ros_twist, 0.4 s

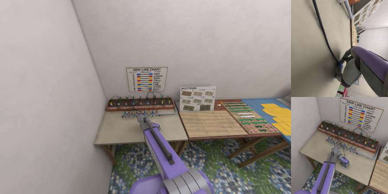R 499 -76 1, -62 -16 -77, 23 -97 1, 0, tips 17 38 104, 19 60 103, 7 32 74, -8 28 68, -16 30 59. Base. Camera 39 152 893, 74 -17 -64, -23 -97 0

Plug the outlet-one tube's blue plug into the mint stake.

twist: {linear: {x: 0.020, y: 0.033, z: 0.050}, angular: {x: 0.04, y: -0.08, z: 0.00}}
gripper: {position: 0.001}
thumb: {thumb_x: -0.004, thumb_y: -0.023, thumb_z: 0.018}
index: {index_x: -0.008, index_y: 0.022, index_z: 0.022}
middle: {middle_x: 0.000, middle_y: 0.000, middle_z: -0.010}
ring: {ring_x: 0.000, ring_y: 0.000, ring_z: -0.006}
little: {little_x: -0.002, little_y: 0.001, little_z: -0.008}
cmd_vel: {linear: {x: 0.000, y: 0.000}, angular: {z: 0.000}}
